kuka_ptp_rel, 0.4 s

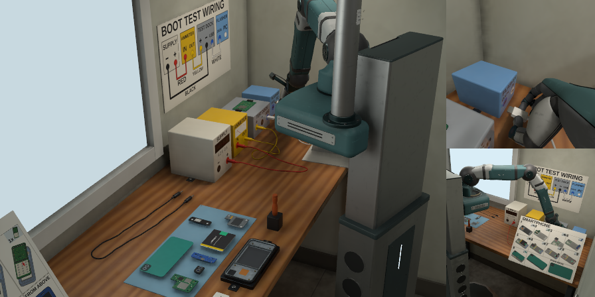R joints 38 76 78 -20 44, 625 -392 890, 48 17 -86, 32 -95 -1, 4, tips 18 33 106, 19 59 108, 6 45 63. Torso joints 835. Base. Camera -763 1199 1755, 66 -61 -45, -69 -72 -4

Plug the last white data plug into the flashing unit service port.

PTP_REL {A1 1.12, A2 9.93, A3 -16.61, A4 7.29, A5 -0.91}
GRIP(0.0)
